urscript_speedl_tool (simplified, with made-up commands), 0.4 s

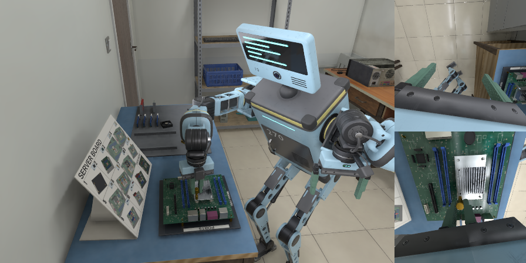R -7 655 764, 0 100 0, 96 0 28, 16. L 387 526 602, 1 100 0, -99 1 17, 110. Base. Camera 751, 0 48 88, 100 1 0

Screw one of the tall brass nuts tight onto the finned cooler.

right: speedl(in_tool([0.001, -0.001, 0.000, 0.00, 0.00, -0.02]), a=5)
right: rq_move(182)
left: speedl(in_tool([0.000, 0.000, 0.000, 0.00, 0.00, 0.00]), a=5)
left: rq_move(0)
set_base([0.000, 0.000, 0.000])
